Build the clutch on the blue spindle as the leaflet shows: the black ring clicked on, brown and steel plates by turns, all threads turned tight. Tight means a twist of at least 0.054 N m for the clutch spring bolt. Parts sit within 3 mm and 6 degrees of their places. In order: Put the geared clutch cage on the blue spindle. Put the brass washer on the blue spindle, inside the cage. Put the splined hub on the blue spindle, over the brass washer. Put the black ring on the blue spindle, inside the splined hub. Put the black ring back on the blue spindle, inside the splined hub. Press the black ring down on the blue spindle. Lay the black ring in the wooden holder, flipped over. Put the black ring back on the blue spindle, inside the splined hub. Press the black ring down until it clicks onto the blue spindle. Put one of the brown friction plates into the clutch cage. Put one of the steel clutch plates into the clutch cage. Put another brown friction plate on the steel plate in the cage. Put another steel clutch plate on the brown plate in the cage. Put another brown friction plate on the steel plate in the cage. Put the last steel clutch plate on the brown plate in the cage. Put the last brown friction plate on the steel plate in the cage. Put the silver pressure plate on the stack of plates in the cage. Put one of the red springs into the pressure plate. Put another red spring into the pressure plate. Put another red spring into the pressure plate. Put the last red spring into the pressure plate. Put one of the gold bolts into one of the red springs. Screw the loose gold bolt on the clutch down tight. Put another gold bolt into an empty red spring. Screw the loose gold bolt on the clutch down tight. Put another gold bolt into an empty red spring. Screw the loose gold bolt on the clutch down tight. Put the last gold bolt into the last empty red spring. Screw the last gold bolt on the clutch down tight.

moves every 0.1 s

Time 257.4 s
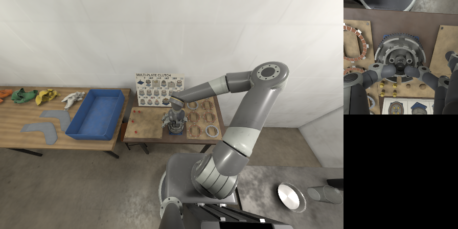C556 R513693359500600500400500503016t500478658i530600673m500517660r470604673e591569335

R500511500e501509505
R500508500
R500506500
R500504500
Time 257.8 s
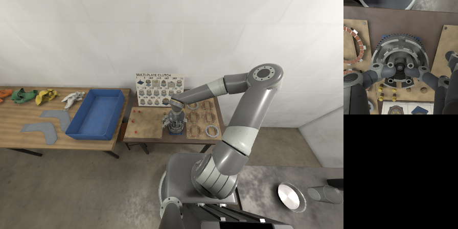C556 R513697359500600500400500503016t500478658i530600673m500517660r470604673e591572337

R500503500
hold
hold
Rm500497499
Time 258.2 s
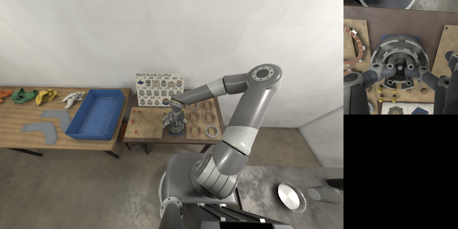C556 R513698359500600500400500503016t500478658i530600673m500517660r470604673e591572337

Rt500501500m500499500
Rt500499500m500501500
Rt500497500m500502500
Rt500496500m500503500
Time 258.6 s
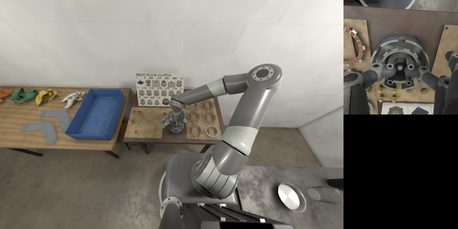C556 R513698359500600500400500503017t500478658i530600673m500518660r470604673e591572337

Rt500497500m500503500
Rt500499500i500504498r500504498
Ri500513492m500502500r500512492
Ri500515490r500515489
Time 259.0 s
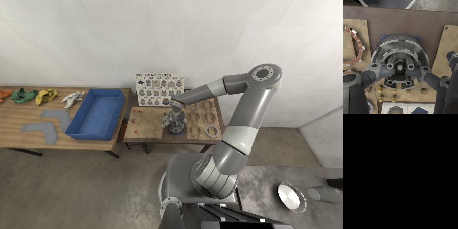C556 R513698359500600500400500503023t500475658i530605671m500521660r470608670e591572337

R500497500i500514490r500513490
R500495500i500510493r500510492
R500494500r500506495
R500495500t500501500i500505497r500504497
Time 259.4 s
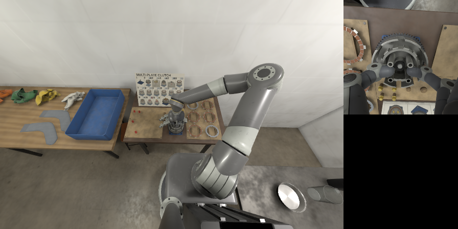C556 R513696360500600500400500503024t500475658i530620661m500522660r470623659e591571337

R501497500i500505496
hold
Rr500501499
hold
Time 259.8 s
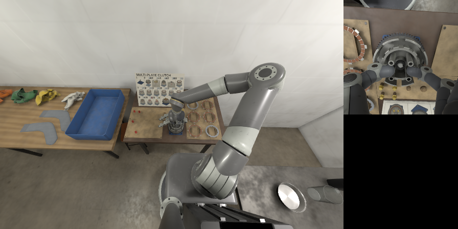C556 R513695360500600500400500503023t500476658i530624657m500522660r470624657e591570336

Rt500504500m500496500
Rt500505500m500495500
hold
Rt500504498i500498502m500493497r500498502
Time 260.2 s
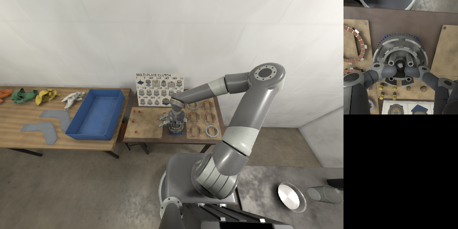C556 R513695360500600500400500503014t500480658i530625657m500517660r470624657e591570336

Rt500510495i500493506m500485492r500494505
Rt500513492i500493506m500480488r500493506
Rt500510495i500492506m500487493r500492506
Rt500495504i500505496m500511507r500505496
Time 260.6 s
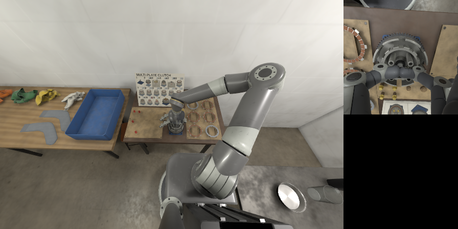C556 R513695360500600500400500503000t500487654i530617663m500506654r470617664e591570336

Rt500494504i500507494
hold
hold
Rt500496501i500504496m500503500
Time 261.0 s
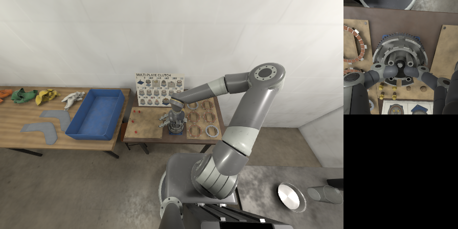C556 R513695360500600500400500503011t500482658i530621660m500516660r470624658e591570336

Rt500496501i500503497r500501499
Rt500496501
Ri500503497
Ri500503497r500502498
hold
Rt500501499i500503497
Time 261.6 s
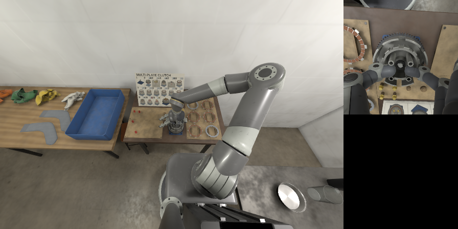C556 R513695360500600500400500503017t500478658i530619662m500518660r470623659e591570336

Ri500503497
Ri500503497
Ri500506494r500502498
Ri500506495m500499500r500501499
Ri500505495r500500499
Ri500504497r500500499
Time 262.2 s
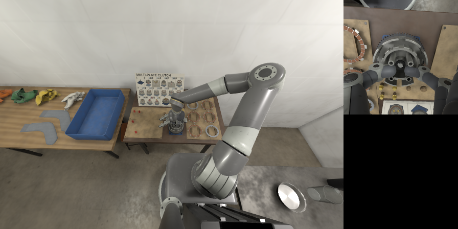C556 R513695360500600500400500503016t500479658i530621660m500517660r470620661e591570336

Rt500501500i500501499r500501499
Ri500499501
Ri500498502
hold
hold
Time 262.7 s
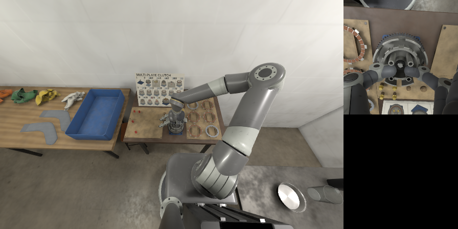C556 R513695360500600500400500503015t500479658i530621660m500517660r470619662e591570336

Rt500502499m500498499r500502498
Ri500498501r500500499
Ri500497502m500498499r500499500
Rr500500499
Ri500494505m500499500r500502498
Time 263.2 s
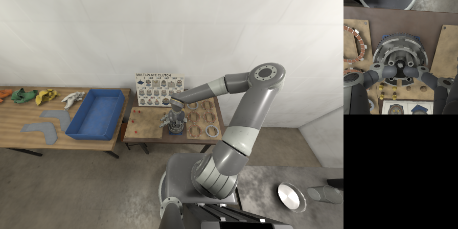C556 R513695360500600500400500503012t500480657i530618662m500515659r470614666e591570336

Rt500501500i500493505m500499500r500503497
Rt500501501i500507494m500501501r500509493
R499502499r500510492
R499504499
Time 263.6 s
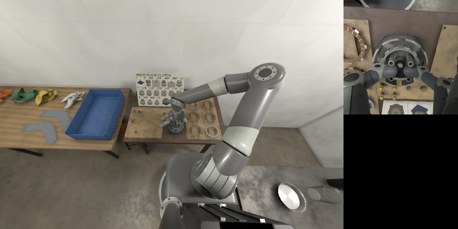C556 R513696359500600500400500503011t500481658i530620661m500515659r470617663e591570336

R500505500
R500505500r500505496
R500505500i500501499
R500505500r500505496
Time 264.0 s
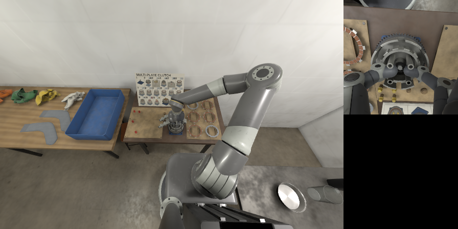C556 R513698359500600500400500503011t500482657i530624657m500516660r470622659e590572337

R500504500t500500501
R500505500
R500507500
Rm500501502r500502498
R499507500t500499502m500501502r500502498
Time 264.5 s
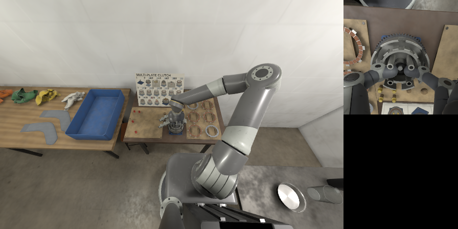C556 R513698360500600500400500503012t500482656i530625657m500517659r470623659e590572338

Rt500500501i500496503m500498501r500499500
Ri500494505m500498500r500497502
Ri500493505r500497502
Rt500501501i500495505m500498500r500499501
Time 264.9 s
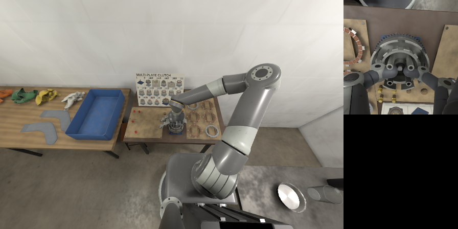C556 R512698360500600500400500503011t500482656i530618662m500516658r470615665e590572338

R500508500t500502501i500493505m500497500r500499501
R500509500i500492506r500498502
R500509500i500492506r500496503
R500510500i500492505r500495503
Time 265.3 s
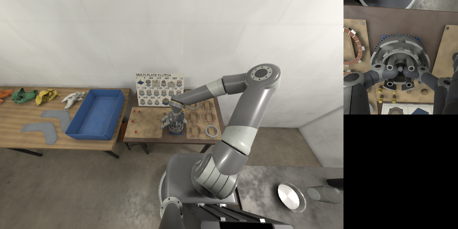C556 R513699360500600501400500503009t500483655i530611668m500515657r470612667e590572338

Ri500492505r500496503
Ri500493504r500497502
Ri500493504r500496503
Ri500494503r500498501
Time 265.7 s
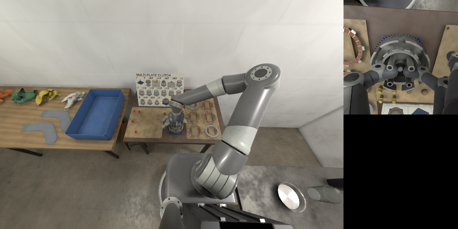C556 R513699360500600501400500503009t500483655i530601673m500515657r470607671e589572338

R499508500t500501502
R499502500t500499502i500505497m500500502r500505496
R500493500t500496503i500516490m500505503r500511492e505498496
R501476500500501500500t500493503i500521486m500508503r500513491e508489489
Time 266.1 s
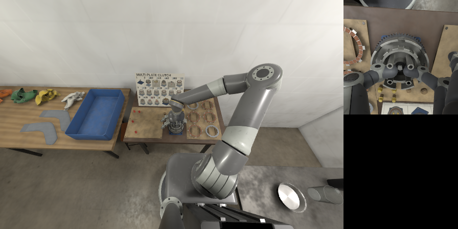C556 R513696359500600500400500503013t500481657i530609669m500517659r470613666e591572337

R503462498500504500500t500493502r500513490
R510465494500512500500t500494501i500512491r500509493
R518474491499523500500t500497500i500507494
R530486487499535500500t500499500m500501500e523486469
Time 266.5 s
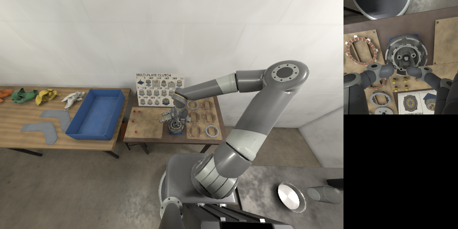C556 R519683356500600500404500529024t500475658i530624658m500522660r470623658e596562327

R541497482500545500500e528491465
R547507478500550500500i500504496e530494462
R550515477499550500500i500505496e528497463
R546526479499548500500e525505472
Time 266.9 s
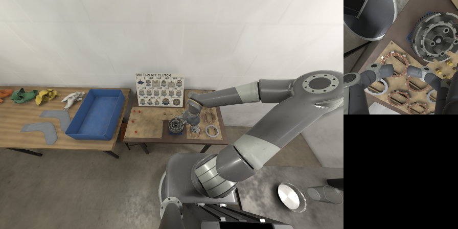C556 R539687347500600500450500587024t500475658i530623658m500522660r470623658e608559311

R540535482500545500500e522513484
R531539485500537500500i500501499e518519495
R523539489500528499500e515524503
R513531494500517499500e509522508
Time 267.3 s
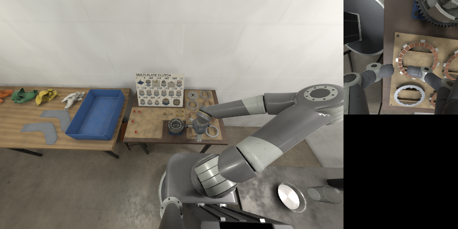C556 R552704341499600500500500600024t500475658i530625657m500522660r470623658e617568306

R505519498500507499500
R501509499
hold
R500500500500500500500
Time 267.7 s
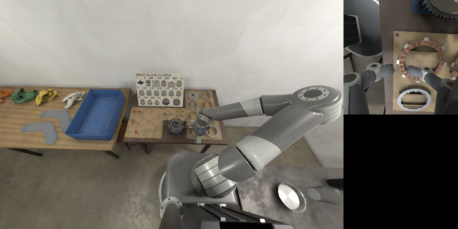C556 R553707341500600500503500600024t500475658i530625657m500522660r470623658e618572309

hold
hold
R500505501
R499511501
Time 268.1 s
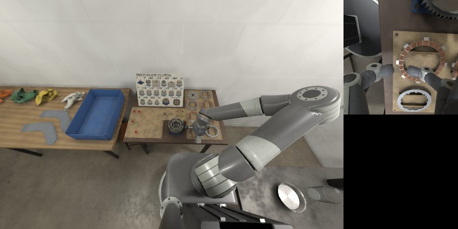C556 R553709341500600500503500600024t500475658i530625657m500522660r470623658e618572309

R499514500
R500514500
R500510500
R500506500
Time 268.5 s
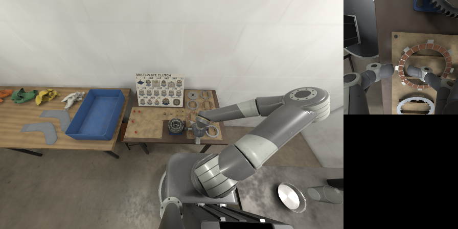C556 R552714341500600500503500600024t500475658i530625657m500522660r470623658e619577313

hold
hold
Rt500503500m500497500
Rt500505500m500495500
Rt500505500m500495500
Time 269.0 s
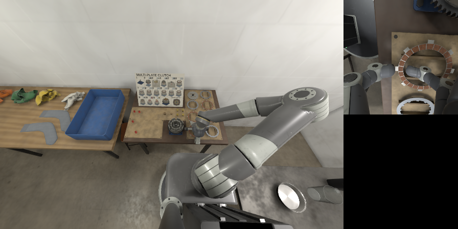C556 R552714341500600500503500600018t500478658i530625657m500519660r470623658e619577313

Rt500504500m500495500
Rt500503500m500495500
Rt500503500m500495500
Rt500504500m500495500
Rt500500499i500499501m500498499r500501499
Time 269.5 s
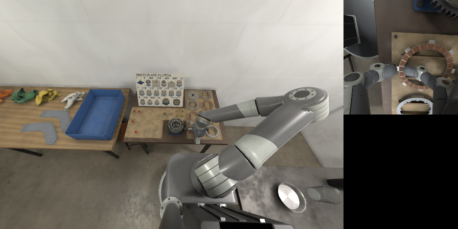C556 R552714341500600500503500600010t500481659i530625657m500514661r470623658e619577313

R500500500t500501498i500495504m500497497r500498502
R500495500i500493506r500495504
R500487500t500503499i500493506m500496498r500494505
R497473500i500492506m500496499r500495504e498481486
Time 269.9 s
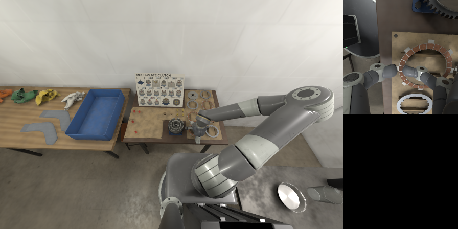C556 R552710341500600500503500600009t500481657i530618663m500513660r470616665e618575312

R492461501501500500500i500492506r500498502e495473481
R481454502502500500500e489469485
R468452504502500500500i500494504e484472494
R455457506503499500500e478479509
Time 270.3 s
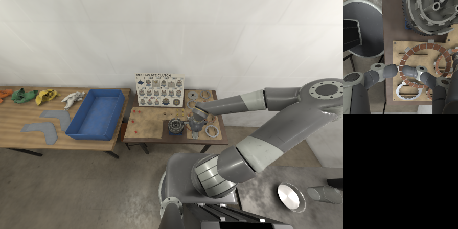C556 R542690343500600503503497600008t500482658i530610668m500513660r470614666e614562306

R445466508504499500500r500499500e473487523
R443479508504500500500i500497502r500499501e469495534
R447491507503500501500i500497502r500497502e467500538
R459499505502499501500e472503532
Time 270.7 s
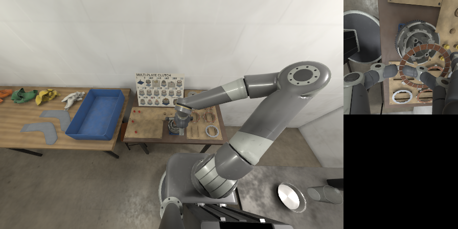C556 R519682346501600509502491600008t500482657i530607670m500513661r470612667e600558319

R473503503502499501500r500499500e480505523
R486507502
R495510501
R499508500
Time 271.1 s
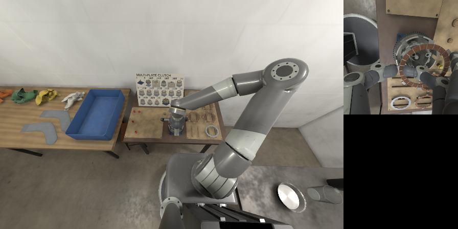C556 R513686347500599510502490599008t500482657i530607670m500513661r470608670e594561327

hold
hold
hold
R500505500501499499500
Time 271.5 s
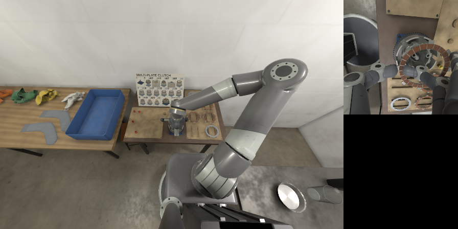C556 R513686347500599511501489599008t500482657i530607670m500513661r470608670e594561327

R500511500501498499500
R500516500500498499500t500501500i500499500m500495497
R501517500
R500516500
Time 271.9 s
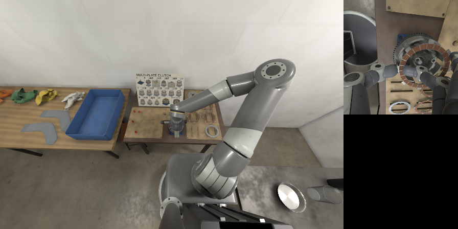C556 R513693347501599511499489599008t500482658i530607670m500513661r470608670e591564332

R499513500
R500509500
R500506500
R500504500
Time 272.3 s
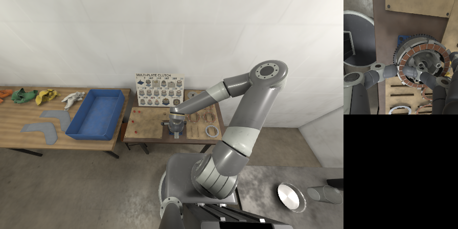C556 R513697347501599511499489599008t500482658i530607670m500513661r470608670e590567335

hold
hold
hold
R501501500m500497498r500501500
Rt500500501i500501500m500501500
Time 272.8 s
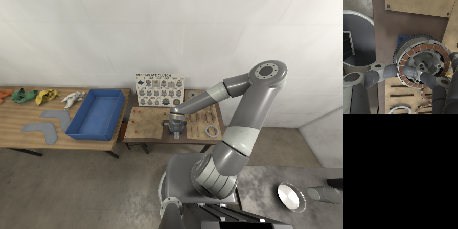C556 R513697347501599511499489599008t500482658i530607670m500513661r470609670e590567335

R500500500t500498500i500499500m500502500
Rt500497500i500499500m500503500r500502499
Rt500495500m500504500r500500501
Ri500504498m500506500r500504497
